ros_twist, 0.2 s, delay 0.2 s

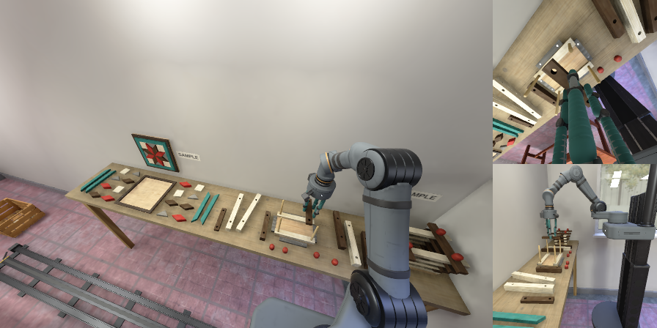R 555 22 196, 0 0 -100, 0 -100 0, 40. Base. Camera 22 193 869, 74 21 -64, 27 -96 0

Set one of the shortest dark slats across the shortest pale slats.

twist: {linear: {x: 0.002, y: -0.077, z: -0.037}, angular: {x: 0.00, y: 0.00, z: 0.00}}
gripper: {position: 0.031}
cmd_vel: {linear: {x: 0.000, y: 0.000}, angular: {z: 0.00}}
